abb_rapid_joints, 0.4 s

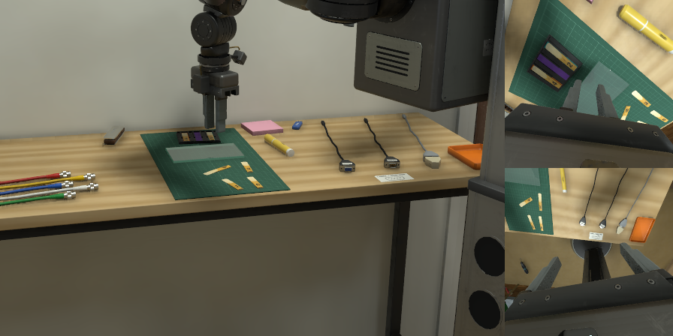R joints 121 5 -81 131 -77 30 -139, 315 -35 306, 0 0 -100, 0 -100 0, 110. L joints 97 7 -126 73 -57 17 71, 603 133 51, 0 -1 -100, -100 -5 0, 29. Torso joints 712. Base. Camera -847 1077 555, 77 -55 -33, -58 -81 1
T_ROB_R: MoveAbsJ [120.5,5.4,-81.4,130.8,-76.9,29.8,-138.7], vmax, fine, tool0;
T_ROB_R: g_MoveTo 110.0;
T_ROB_L: MoveAbsJ [97.2,7.4,-126.5,72.8,-56.9,17.0,71.3], vmax, fine, tool0;
T_ROB_L: g_MoveTo 29.0;
Set_torso [712.2];
Set_base [0.0,0.0,0.0];

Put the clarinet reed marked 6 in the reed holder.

T_ROB_R: MoveAbsJ [120.5,5.4,-81.4,130.9,-76.9,29.8,-138.7], vmax, fine, tool0;
T_ROB_L: MoveAbsJ [98.8,11.2,-126.9,82.5,-55.5,13.3,34.2], vmax, fine, tool0;
Set_base [0.2,0.0,0.0];
